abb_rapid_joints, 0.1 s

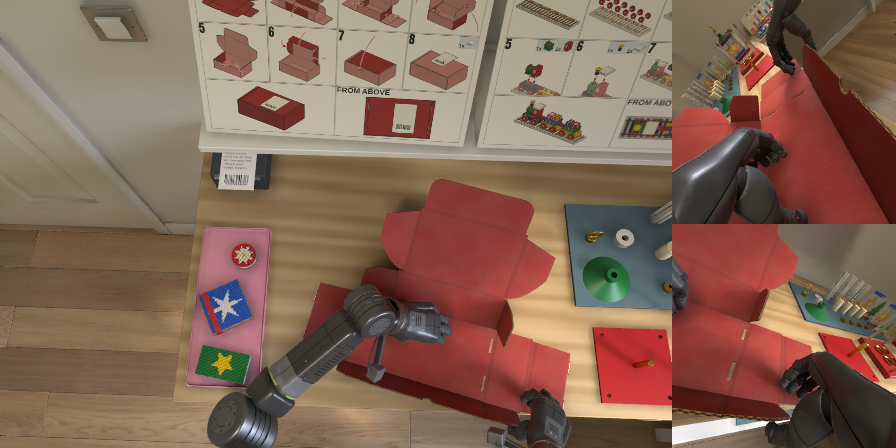R joints 67 32 -77 118 28 -91 92, 469 -63 22, 2 14 -99, 98 -18 0, 45, tips 15 17 125, 21 77 125, 4 77 125, -13 78 122, -28 79 109. L joints 48 36 -33 92 72 -79 -42, 529 178 17, 6 1 -100, -33 95 -1, 70, tips 15 -4 124, 20 -88 125, 4 -89 125, -12 -90 122, -27 -90 109. Torso joints 208. Base. Camera 317 255 1163, 30 14 -94, 41 -91 -1
T_ROB_R: MoveAbsJ [66.7,32.0,-77.2,118.4,28.0,-91.2,91.6], vmax, fine, tool0;
T_ROB_R: g_MoveTo 45.1;
T_ROB_R: Set_thumb [14.8,16.8,124.5];
T_ROB_R: Set_index [20.6,76.8,125.4];
T_ROB_R: Set_middle [4.2,77.0,125.5];
T_ROB_R: Set_ring [-12.7,77.7,121.7];
T_ROB_R: Set_little [-27.9,79.2,109.0];
T_ROB_L: MoveAbsJ [47.8,35.6,-32.6,91.7,72.3,-78.7,-41.7], vmax, fine, tool0;
T_ROB_L: g_MoveTo 69.7;
T_ROB_L: Set_thumb [15.0,-3.9,124.2];
T_ROB_L: Set_index [20.3,-88.0,125.3];
T_ROB_L: Set_middle [4.3,-89.1,125.0];
T_ROB_L: Set_ring [-12.4,-89.8,121.5];
T_ROB_L: Set_little [-27.1,-89.9,108.9];
Set_torso [207.6];
Set_base [0.0,0.0,0.0];

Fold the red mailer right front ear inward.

T_ROB_R: MoveAbsJ [68.1,28.5,-76.3,112.6,29.1,-90.4,89.8], vmax, fine, tool0;
T_ROB_R: g_MoveTo 45.3;
T_ROB_R: Set_thumb [14.9,16.5,124.5];
T_ROB_R: Set_index [20.5,77.0,126.1];
T_ROB_R: Set_middle [4.3,77.1,125.4];
T_ROB_R: Set_ring [-12.7,77.6,121.7];
T_ROB_R: Set_little [-28.0,79.2,109.0];
T_ROB_L: MoveAbsJ [47.1,35.5,-32.8,91.1,72.1,-78.2,-42.5], vmax, fine, tool0;
T_ROB_L: g_MoveTo 68.6;
T_ROB_L: Set_thumb [14.9,-5.3,124.5];
T_ROB_L: Set_index [20.5,-88.7,125.7];
T_ROB_L: Set_middle [4.3,-88.6,125.0];
T_ROB_L: Set_ring [-12.4,-89.9,121.5];
T_ROB_L: Set_little [-27.6,-91.7,108.0];
